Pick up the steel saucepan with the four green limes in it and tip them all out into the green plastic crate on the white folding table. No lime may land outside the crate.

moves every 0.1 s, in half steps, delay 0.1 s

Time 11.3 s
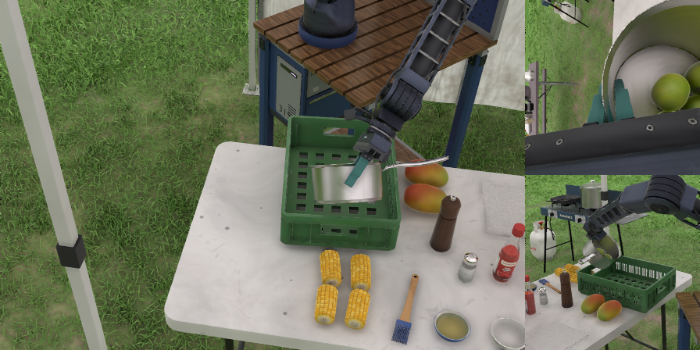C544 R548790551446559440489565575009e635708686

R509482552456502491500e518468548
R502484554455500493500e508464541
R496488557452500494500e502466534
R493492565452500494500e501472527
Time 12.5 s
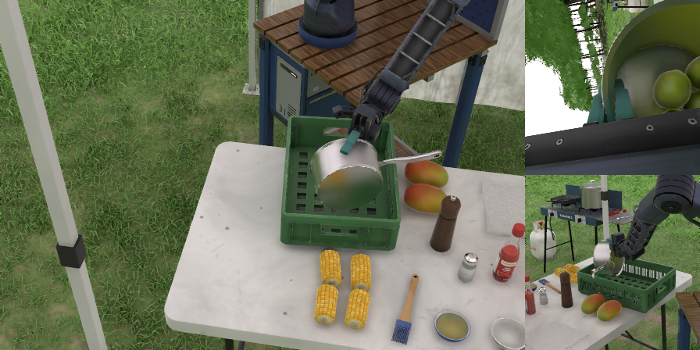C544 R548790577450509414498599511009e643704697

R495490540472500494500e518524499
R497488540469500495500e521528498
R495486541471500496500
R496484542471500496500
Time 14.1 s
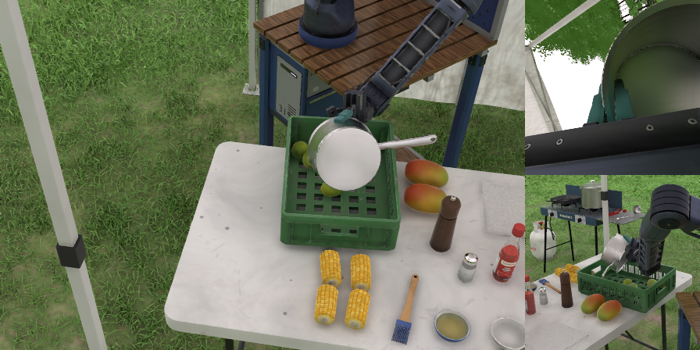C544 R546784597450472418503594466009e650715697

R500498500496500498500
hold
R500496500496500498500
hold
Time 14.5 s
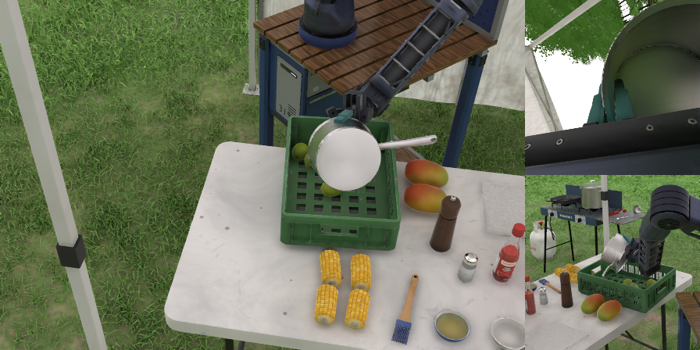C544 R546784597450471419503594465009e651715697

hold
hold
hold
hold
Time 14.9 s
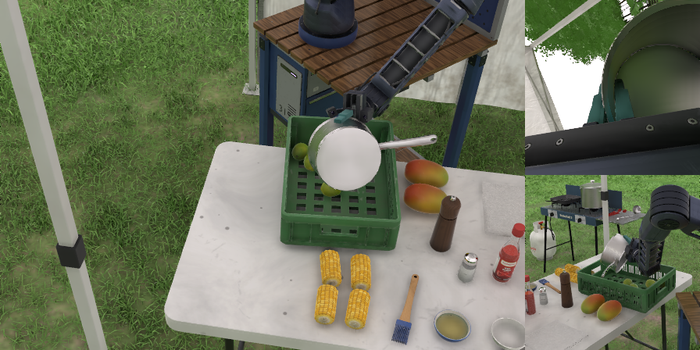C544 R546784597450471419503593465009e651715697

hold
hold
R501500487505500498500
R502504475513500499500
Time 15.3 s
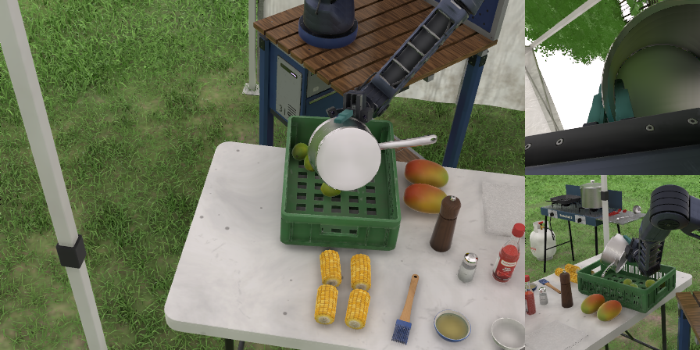C544 R546784597450471419503593465009e651715697

R504510458523500502500
R504518447531500503500
R506524437539500502500e476468500
R507524431543500502500e473462501
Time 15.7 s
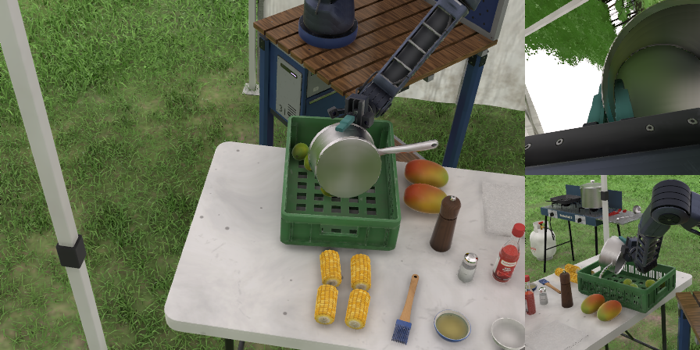C544 R546787590450483415501598479009e648712697

R508518427547500503500e472460503
R508510427547498503500e469456501
R508500429548498501500e467454505
R509492432548500501500e469456506
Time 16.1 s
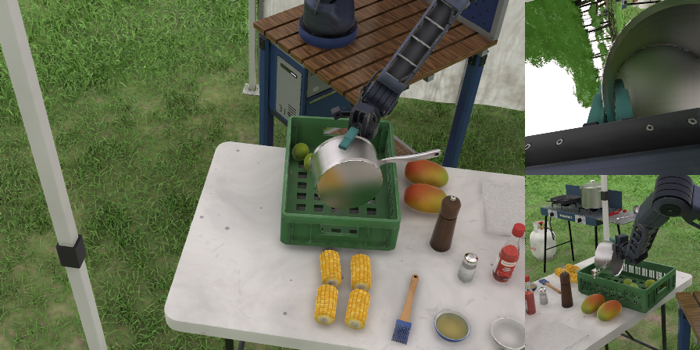C544 R548790578450505414499600507009e644706697

R508484433548500501500e473464506
R508480433547500503500e479474502
R509484436549498504500
R507488440549498504500
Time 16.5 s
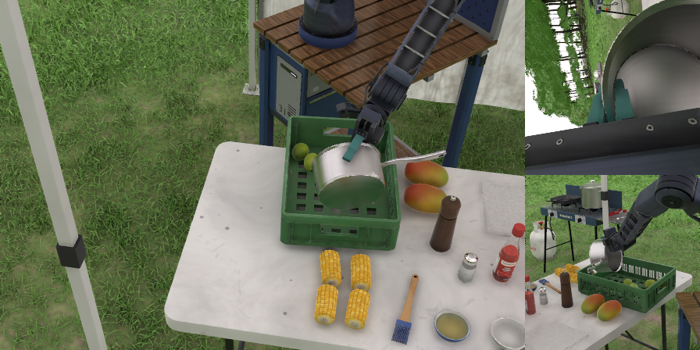C544 R549788567449528419497594534009e640701697

R507498444549500504500
R504504447547500503500
R499510449549500504500
R492510450548498506500
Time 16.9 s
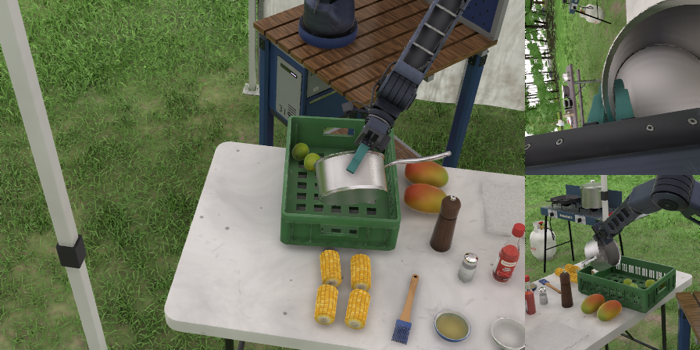C544 R550789557448548429494580559009e639703694

R486512452549494509500
R479514453547492512500
R469514451546488514500
R464514449544486513500
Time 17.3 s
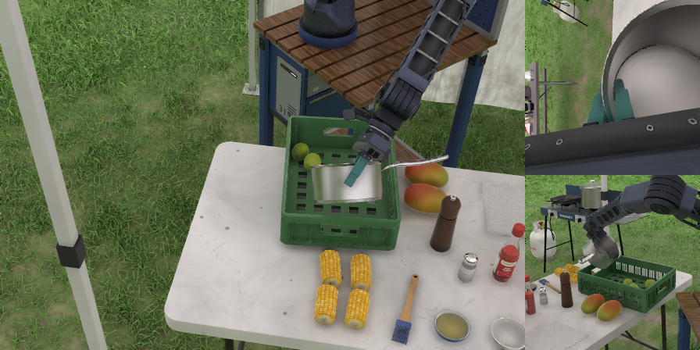C544 R547791549446563444488560579009e635708686

R454514447544482513500
R448512444542480514500
R440514443542476514500
R435514440540474513500
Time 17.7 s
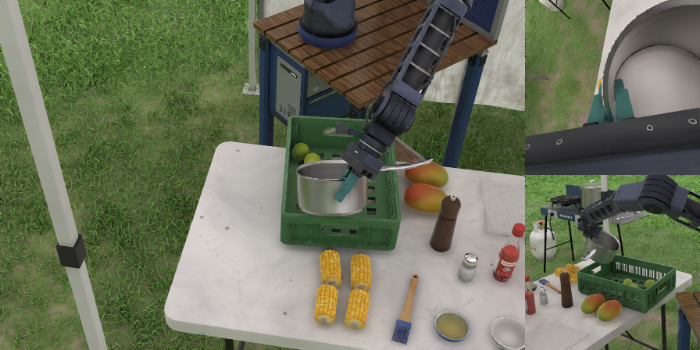C544 R540794540446571455474538589009e624711675

R427516439540470513500
R421518436538468513500
R415522436535464511500
R409524435531462509500
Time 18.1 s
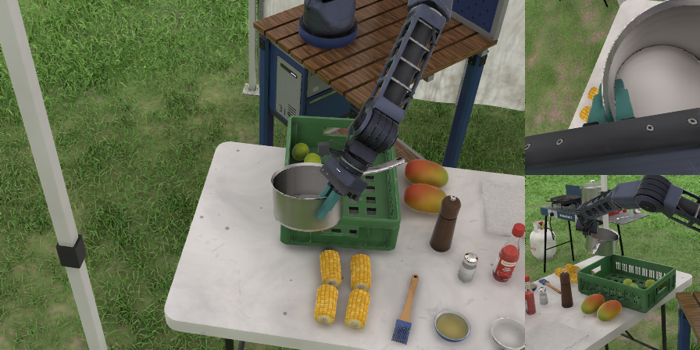C544 R528797529447575461457515589009e608714664

R400526434527458508500
R396524434524456506500
R390522433519454506500
R385516433515454505500
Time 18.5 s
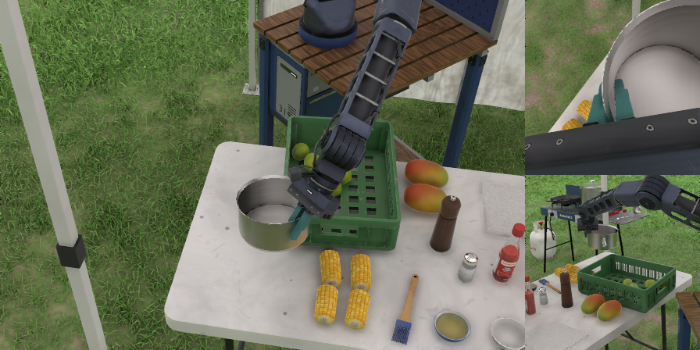C544 R511802518453579460436501577009e586718654

R381512434514452504500
R380506435509452504500
R384506442507450503500
R393512450504450502500
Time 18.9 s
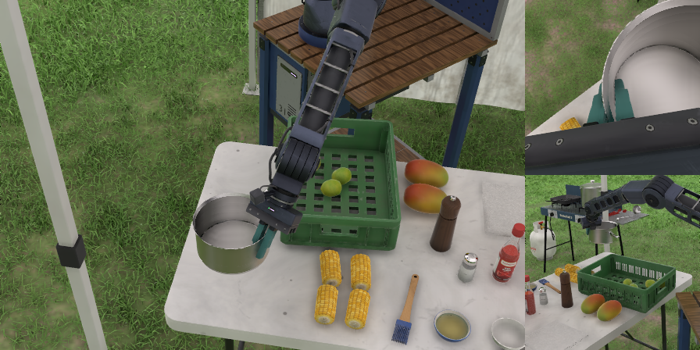C544 R492805507463580453417495556009e559723648

R416534467504452502500
R441562485501452503500
R467592496501458503500
R480618504501464503500e436550496
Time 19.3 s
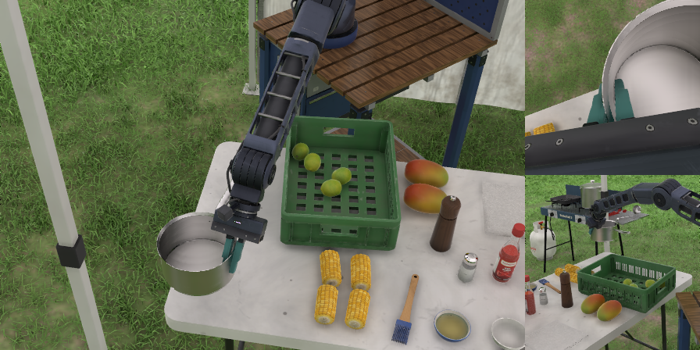C544 R478811501478580445405494530009e534730647

R491624505502476501500
R499620506502486501500
R503600503
R503580503
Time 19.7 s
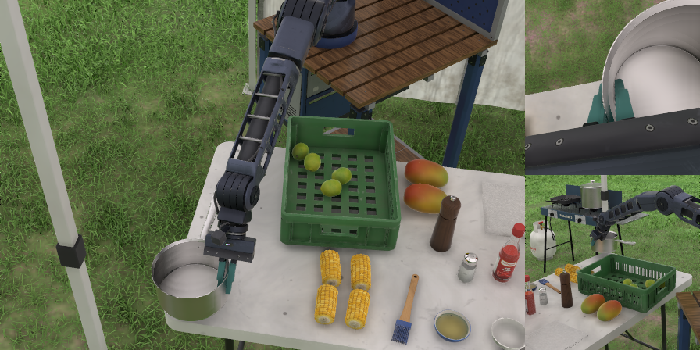C544 R476831501486580442401495516009e524739646

R504556502
R503540503
R501520503502500505500
hold
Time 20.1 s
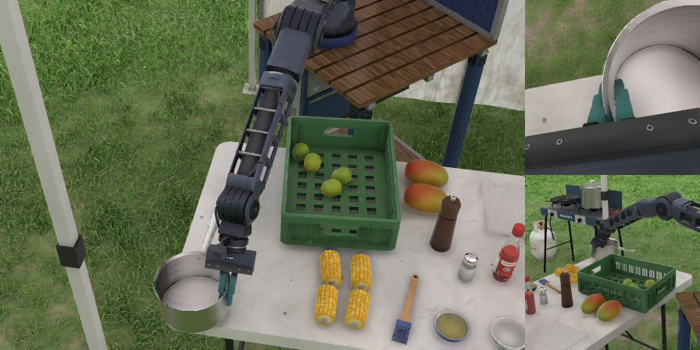C544 R476841502486581442401495516009e523746645

R502504501
hold
hold
R502496501500500500500
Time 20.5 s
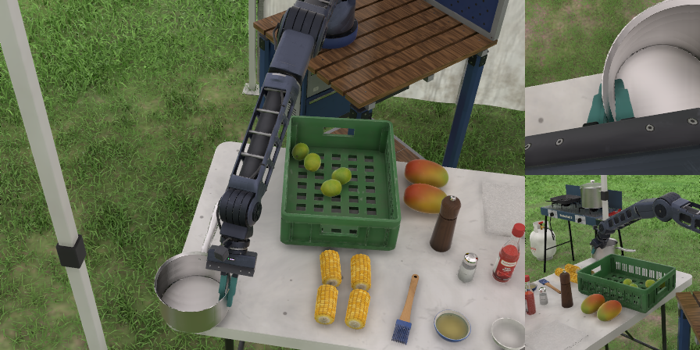C544 R477842502485581443402493516009e524746644

hold
hold
hold
hold
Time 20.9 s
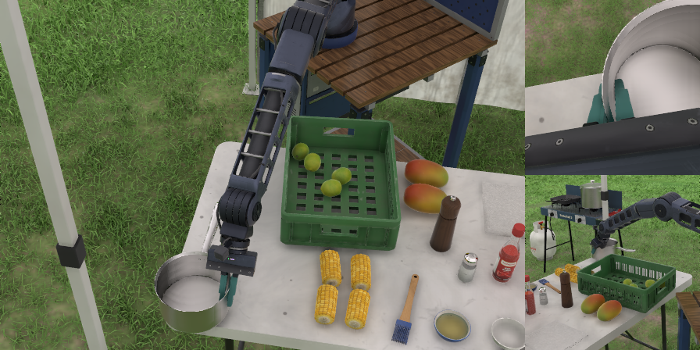C544 R477842502485581443402493516009e524746644

R500500500500500500515
hold
hold
hold
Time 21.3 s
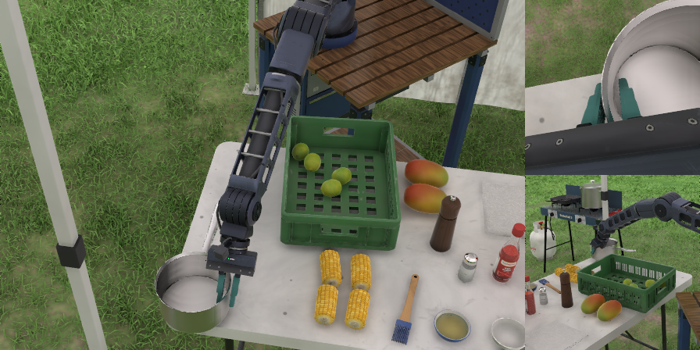C544 R477842502485581443402493516024e524746644

R501498503
R501486512
R505468524
R509448539
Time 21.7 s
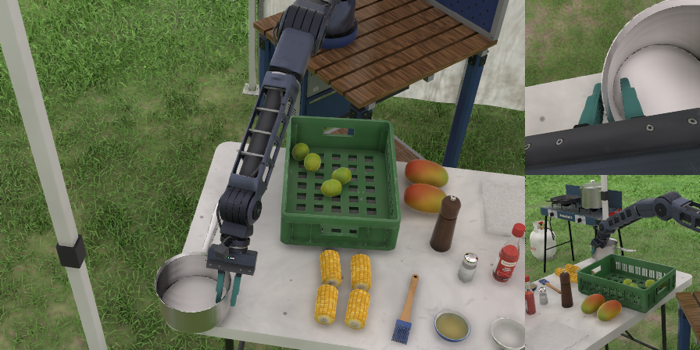C544 R477841503485581443402493516024e524745644

R513428550
R517414560
R517402565500500500540
R515394564500500500540
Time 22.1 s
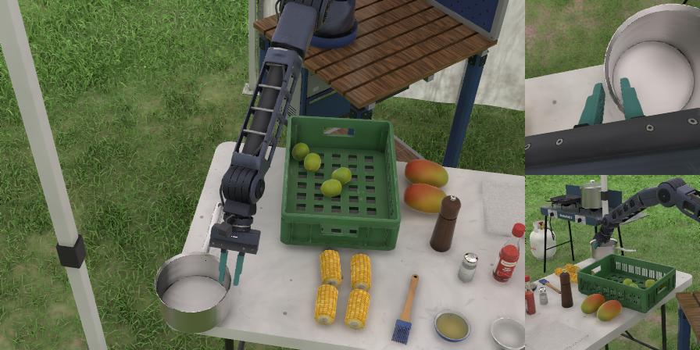C544 R479829511485581443402493516024e525729649

R514390557500500500540
R512396547500500500534
R511406535
R507422527
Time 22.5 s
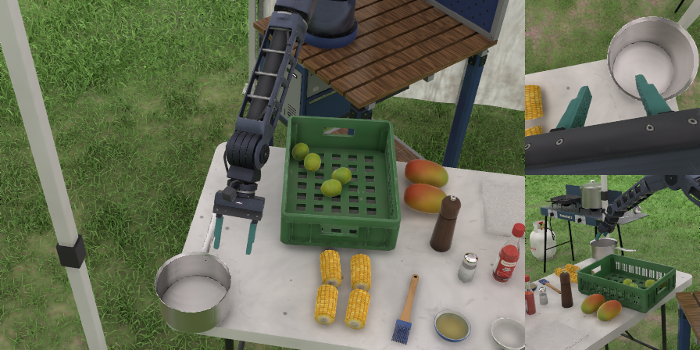C544 R481812520485580442402493516064e528709658

R504440520
R503462512
hold
hold
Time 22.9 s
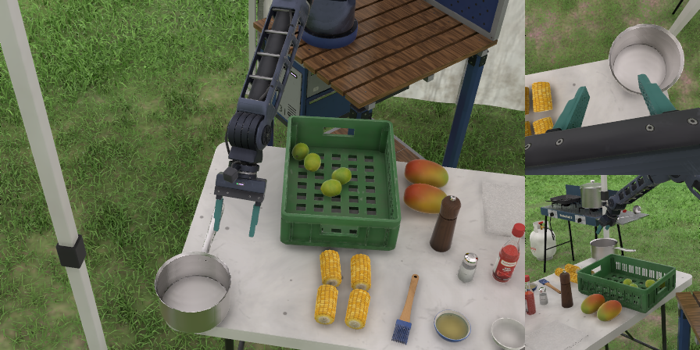C544 R482803523485580443402493516070e529701663

hold
hold
hold
hold
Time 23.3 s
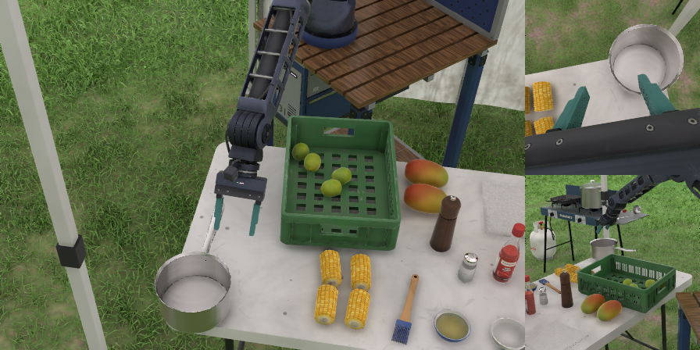C544 R482802523485581443402493516070e530700663

hold
hold
hold
hold
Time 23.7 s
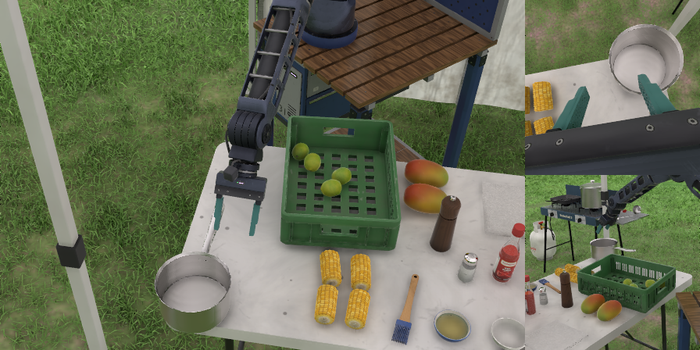C544 R482802523485581443402493516070e530700663

hold
hold
hold
hold
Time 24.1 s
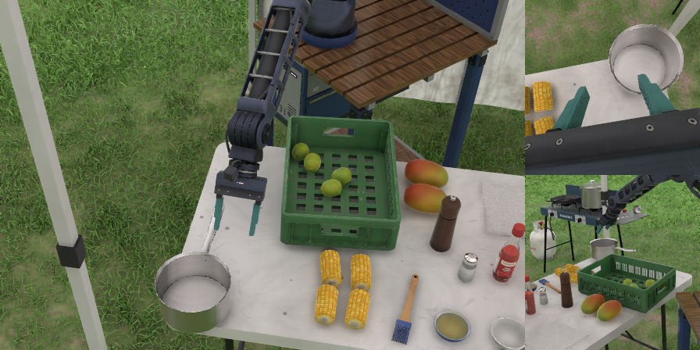C544 R482802523485581443402493516070e530700663

hold
hold
hold
hold
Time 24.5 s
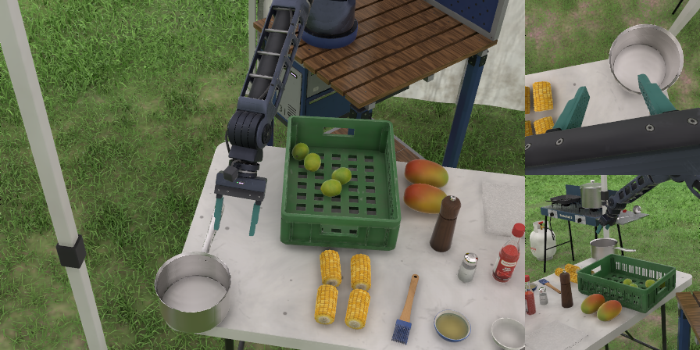C544 R482802523485581443402493516070e530700663

hold
hold
hold
hold
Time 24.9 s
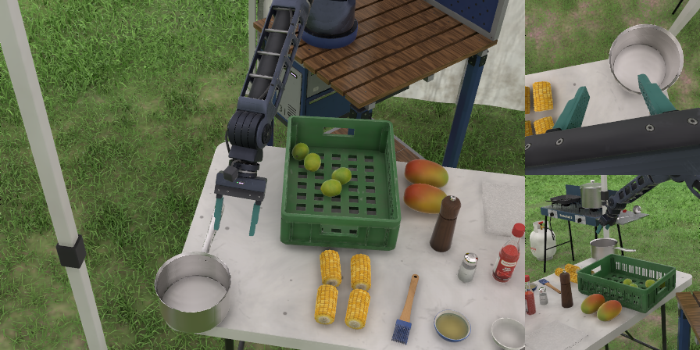C544 R482802523485581443402493516070e530700663

done
